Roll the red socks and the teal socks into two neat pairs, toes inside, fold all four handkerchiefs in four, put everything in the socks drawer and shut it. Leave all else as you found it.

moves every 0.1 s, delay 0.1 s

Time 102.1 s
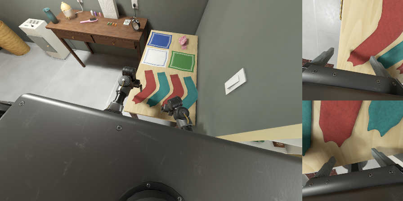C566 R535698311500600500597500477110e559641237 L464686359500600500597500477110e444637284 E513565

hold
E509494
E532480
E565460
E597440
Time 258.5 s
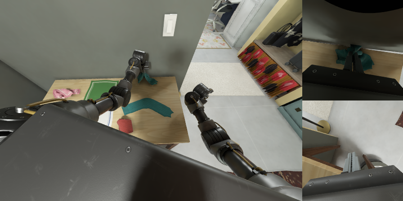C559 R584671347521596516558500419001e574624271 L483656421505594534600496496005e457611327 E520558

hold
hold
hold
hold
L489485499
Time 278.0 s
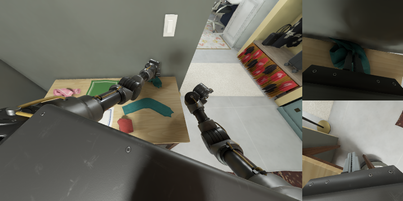C558 R585670347522596516558500419001e575624272 L505672420502593537600498500006e472603331 E520558

L492497503
L495497502
R500500500 L498497501
R499500500
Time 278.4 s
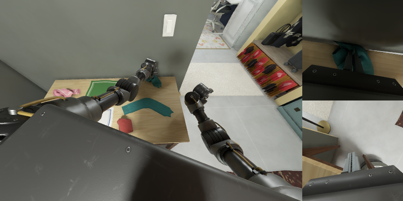C558 R584670348522596516558501419001e574624272 L500672421505593537600496498005e468605331 E520558

L501499500
hold
L503500499
L506500498
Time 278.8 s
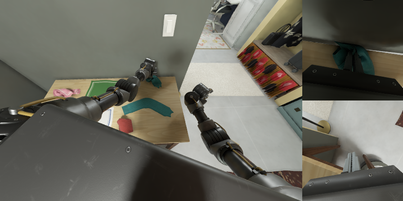C558 R584670348521596516558501419001e574624272 L499671422505593537600496497005e467605331 E520558

L508500497
R502500499 L510499497
L509499497
hold
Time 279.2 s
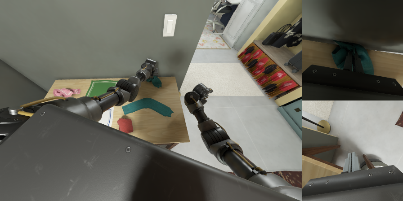C558 R584670347522596516558501419001e574624272 L502672421504593537600496498005e469605330 E520558

hold
hold
L504499492
L504500485
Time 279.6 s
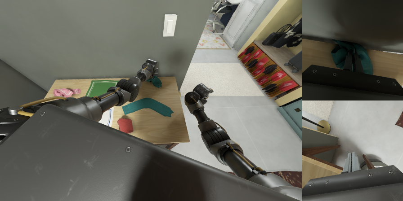C558 R584670347522596516558501419001e574624272 L502672419504593537600496498005e468607329 E520558

L503501481
L504500482
L505500487
hold
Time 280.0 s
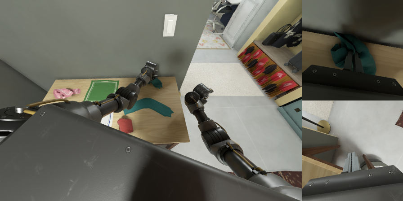C558 R585670347522596516558500419001e575624272 L501673414504593538600496498005e466614323 E520558

hold
hold
hold
L509499494
L511499492
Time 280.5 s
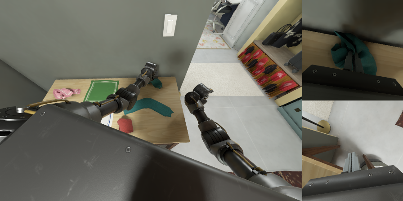C558 R585670347522596516558500419001e575624272 L501673414504593538600497498005e466615323 E520558

hold
L510498494
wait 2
L512498493
L513498491
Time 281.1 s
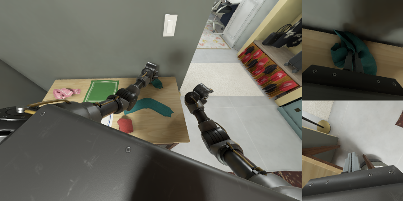C558 R585670347522596516558500419001e575624272 L501673413503593538600497499006e466615322 E520558

L513497491
hold
L512497493
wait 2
L514497491
L516497490
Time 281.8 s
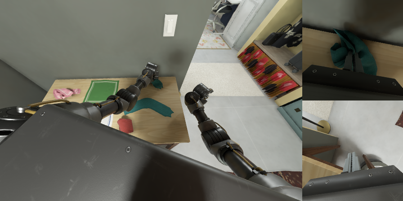C558 R585670347522596516558500419001e575624271 L502673412503592538600497499006e466616321 E520558

hold
L515496491
hold
R502499498
hold
L516496490
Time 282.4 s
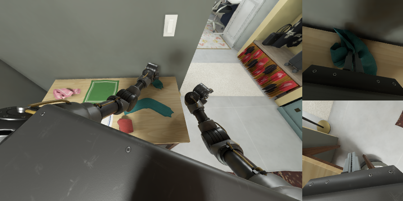C558 R585670347522596516558500419001e575624271 L502673411502592538600497500006e466616321 E520558

L518496489
L518496488
hold
hold
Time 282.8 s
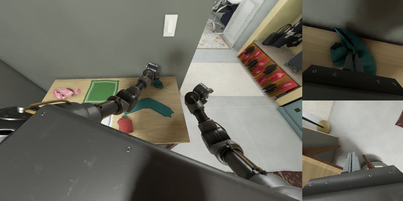C558 R585670347522596516558500419001e575624271 L503673411502592538600498500006e467616320 E520558

L516496490
hold
L515496491
L507495496
L498494502
L491494506
L487495509
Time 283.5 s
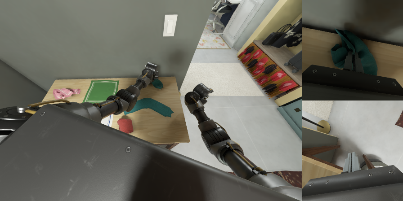C558 R585670347522596516558500419001e575624272 L500673413504593538600497498005e464615323 E520558

L491497507
R499500501 L495499503
L498500500
R499500500
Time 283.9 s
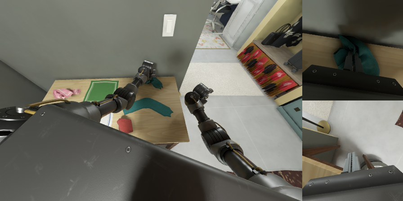C558 R584670348521596516558501419001e574624272 L496672416505593537600496497005e463615324 E520558

hold
L503499502501500500500
R501499500 L508499506502500499500
L513499508503500497500
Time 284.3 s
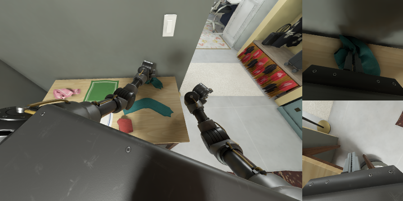C558 R584670348521596516558501419001e574624272 L497672416505592538600496497005e464614325 E520558

R502500499 L515499509504501497500
L515499509504501497500
L515498509504501497500
L513497507503501497500
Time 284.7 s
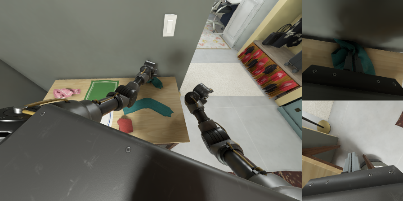C558 R584670347522596516558501419001e574624272 L501672420508591542600493496005e466611326 E520558

L509498503
hold
L507497499501502499500
R501500499
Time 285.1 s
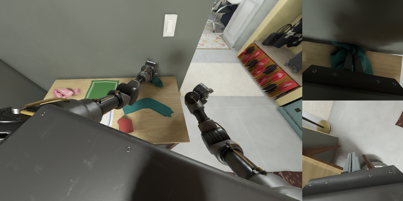C558 R585670347522596516558501419001e574624272 L503672422509589544600491497005e468609327 E520558

hold
L510498501
R500500500 L513497501
L513497500
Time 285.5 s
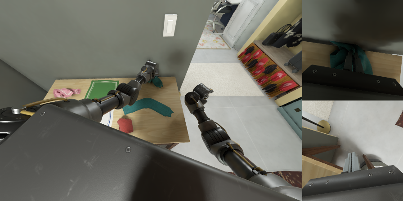C558 R585670347522596516558501419001e575624272 L504672422509589544600491497006e469608328 E520558

R501500500
L509497499
hold
hold
L514497499
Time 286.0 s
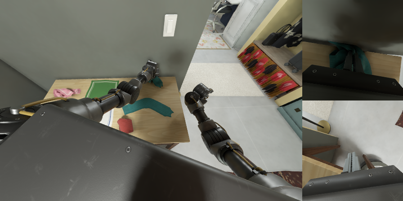C558 R585670347522596516558500419001e575624272 L505672422509589544600492498006e469607328 E520558

L517497499
L517496499
hold
hold
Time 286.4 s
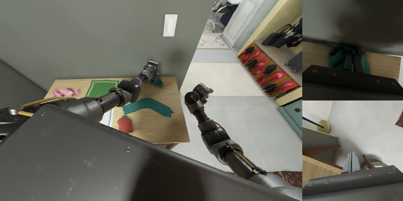C558 R585670347522596516558500419001e575624272 L507672422508589544600492498006e471605329 E520558

hold
L517496498
R502500499 L521496498
hold
L517495498
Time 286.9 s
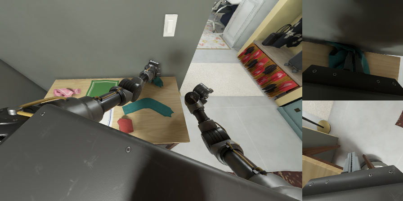C558 R585670347522596516558500419001e575624272 L508673422507590544600492499005e473604330 E520558

hold
hold
L521495498
L525496498
L524495497
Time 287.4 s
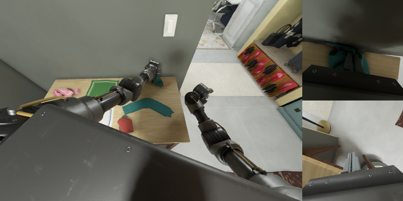C558 R585670347522596516558500419001e575624272 L509673423507589544600492499005e474603330 E520558

hold
hold
hold
L522496498
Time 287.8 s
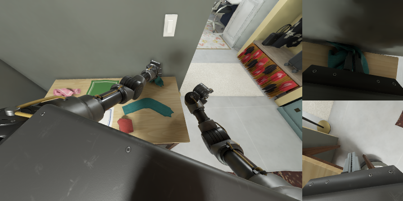C558 R585670347522596516558500419001e575624272 L510672423507589544600493499005e475601331 E520558

L525496498
L524495497
L522495496
hold
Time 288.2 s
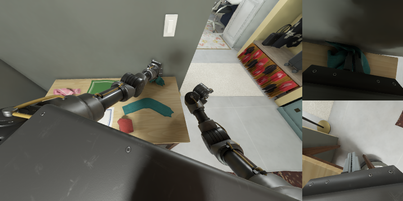C558 R585670347522596516558500419001e575624272 L512673423506590544600493499005e477597332 E520558

L522494497
hold
hold
hold
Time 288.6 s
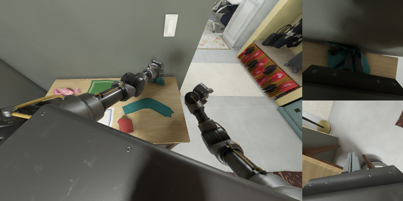C558 R585670347522596516558500419001e576624272 L512673423506590544600493500005e478596333 E520558

R503501499 L528495497
L530494496e514467512
Le509479507
R504501498
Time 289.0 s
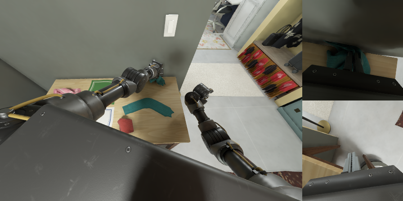C558 R585670347522596516558500419001e575624272 L513673423505589544600494500005e481588336 E520558

L527494496
hold
hold
hold
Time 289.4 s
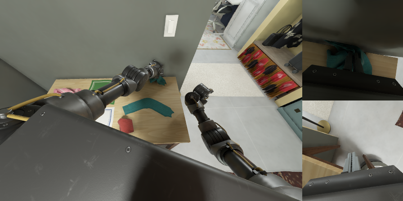C558 R585670347522596516558500419001e576624271 L513673423505590544600494500005e481589335 E520558

L521495497e491522492
L514494496e480541486
L506495494e477542484
R503500499 L499495494
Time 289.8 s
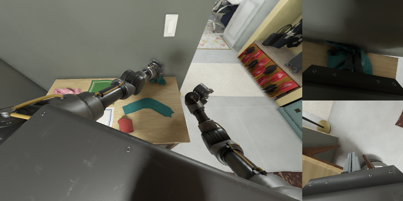C558 R585670347522596516558500419001e576624272 L512672423506590544600493499005e474600332 E520558

L494496494
R501500499 L489496495
R499500500 L488497497
R499500501 L492499498
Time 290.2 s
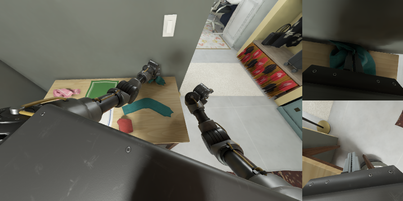C558 R584670347521596516558501419001e574624272 L505672421510589544600491496005e465610328 E520558

R499500501 L497499499
R499500501
hold
L499500499
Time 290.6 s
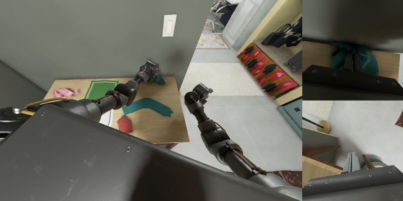C558 R584671348521596516558501419001e573624272 L504672421511589544599490495005e464610328 E520558

L491503495
R501500499 L484505491500500500515
L487504493
R501499499
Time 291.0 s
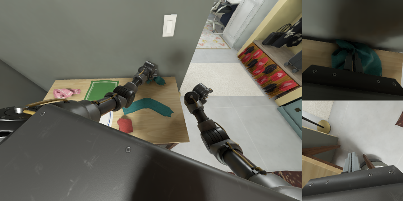C558 R584671348521596516558501419001e574624272 L500673419511589544599490495014e460615324 E520558

hold
L501500500500500500520
hold
hold
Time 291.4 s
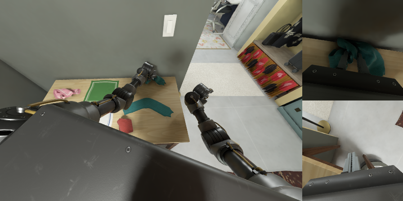C558 R584671347521596516558501419001e574624272 L499673418511589544599490495040e460615324 E520558

hold
L500498499500500500515
L500487498
L500475496500500500516
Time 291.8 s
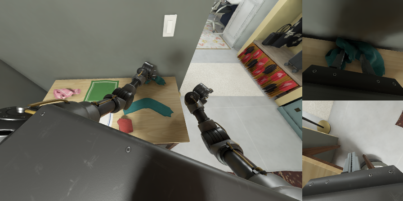C558 R584670348521596516558501419001e574624272 L499673418511589544599490495054e460615324 E520558

L500468494
L500470494
L500482496
L500493499
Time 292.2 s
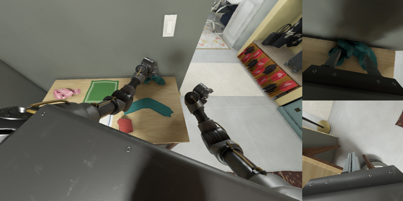C558 R584670348521596516558501419001e574624272 L500660416511589544599490495070e459618322 E520558

hold
hold
hold
R495497486502493500516e518511481 L493500479500502500503
